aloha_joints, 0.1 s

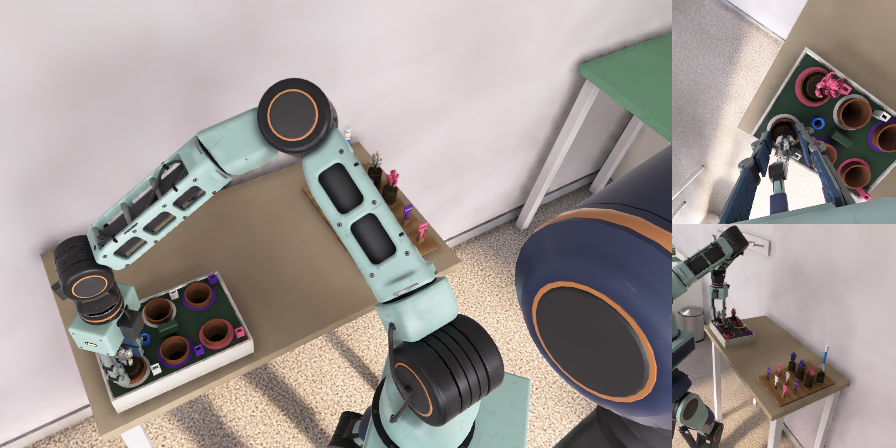R joints -140 -58 -121 103 -60 57 41, 523 13 85, 0 0 -100, 7 -100 0, 42. Torso joints 389. Base. Camera 117 355 1018, 13 -63 -77, -96 -28 7
[-2.437, -1.009, -2.106, 1.805, -1.050, 0.995, 0.718, 0.30, 0.389, 0.000, 0.000, 0.000]

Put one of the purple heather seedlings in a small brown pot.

[-2.437, -1.009, -2.106, 1.806, -1.050, 0.995, 0.718, 0.30, 0.389, 0.000, 0.000, 0.000]
